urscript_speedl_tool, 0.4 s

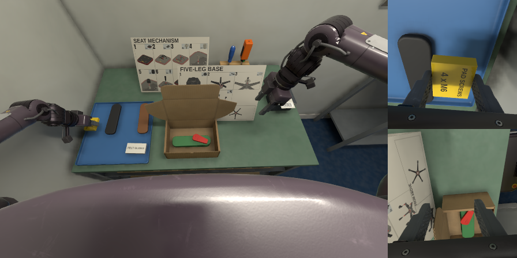R 267 503 365, -20 98 -1, 3 0 -100, 60. L -524 685 378, 0 94 35, -100 0 0, 54. Base. Camera 1572, 0 89 46, 100 0 0

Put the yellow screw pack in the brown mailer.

speedl(in_tool([-0.001, 0.001, 0.000, 0.00, 0.00, 0.00]), a=5) # right
rq_move(116) # right
speedl(in_tool([0.025, -0.139, -0.074, 0.19, 0.01, 0.50]), a=5) # left
rq_move(134) # left
set_base([0.000, 0.000, 0.000])
